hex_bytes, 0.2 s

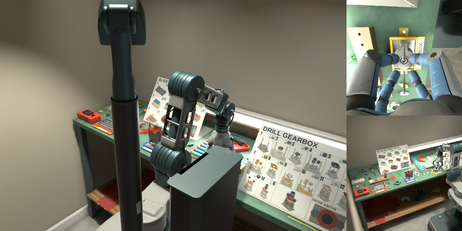R 218 712 1073, 0 100 0, -99 0 -10, 35, tips 0 -27 157, 28 0 157, 0 27 158, -27 0 158. Base. Camera 791, 1 41 91, 100 -1 0

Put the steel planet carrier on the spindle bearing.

80280166E800800800C6B800800800800800800800800800800800800800800800
